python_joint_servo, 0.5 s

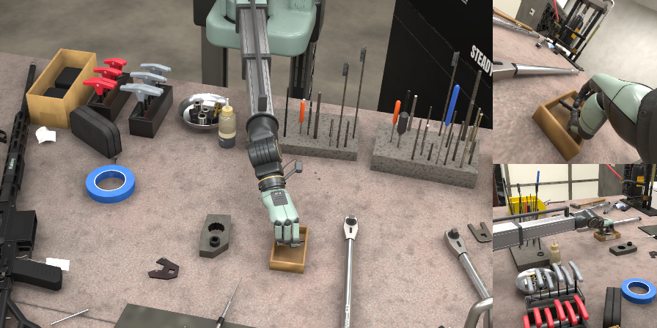R joints -16 88 234 234 20 -31 -24, 1034 341 19, 33 17 -93, 81 44 37, 1, tips 18 34 106, 20 56 108, 6 45 63, -10 43 56. Torso joints 608. Camera 2250 497 1297, -75 -16 -64, -23 97 3
arm.servo_j([-0.284, 1.535, 0.234, 0.234, 0.346, -0.542, -0.417])
arm.gripper.move(0.001)
arm.move_thumb(0.018, 0.034, 0.106)
arm.move_index(0.020, 0.056, 0.108)
arm.move_middle(0.006, 0.045, 0.063)
arm.move_ring(-0.010, 0.043, 0.056)
torso.move(0.608)

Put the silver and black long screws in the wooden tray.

arm.servo_j([-0.285, 1.529, 0.234, 0.234, 0.348, -0.535, -0.419])
arm.move_thumb(0.018, 0.033, 0.106)
arm.move_index(0.019, 0.057, 0.108)
arm.move_ring(-0.010, 0.043, 0.057)
